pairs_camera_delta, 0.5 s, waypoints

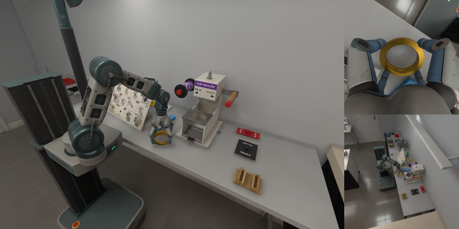R -61 130 911, -2 85 52, -69 -39 61, 110, tips 0 -63 157, 64 0 157, 0 66 157, -65 0 157. Base. Camera 647, 2 -86 -52

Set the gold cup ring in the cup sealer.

position x=+81 y=-103 z=-84 rotation rx=+2.7 ry=+12.3 rz=+7.9 grip=-14 thumb thumb_x=+0 thumb_y=+16 thumb_z=-2 index index_x=-26 index_y=+0 index_z=-3 middle middle_x=+0 middle_y=-26 middle_z=-2 ring ring_x=+26 ring_y=+0 ring_z=-3 | base forward=+0 left=+0 turn_left=+0.0
